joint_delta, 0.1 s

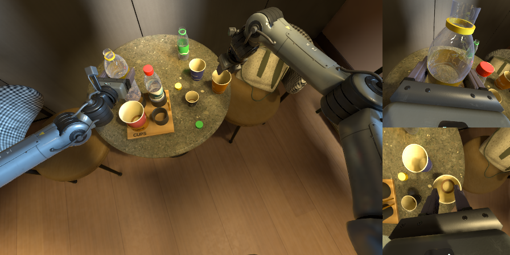R joints 76 30 -77 62 -70 -19 -76, 686 -234 937, 34 7 -94, 18 -98 0, 38. L joints 69 51 -95 103 9 -39 -98, 677 175 1020, 92 -23 -30, -24 -97 0, 76. Torso joints 434. Base. Camera 215 -9 1541, 36 -6 -93, -17 -99 0

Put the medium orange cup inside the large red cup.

R499496498493500499500500 L498499499498503501498499 B500500500
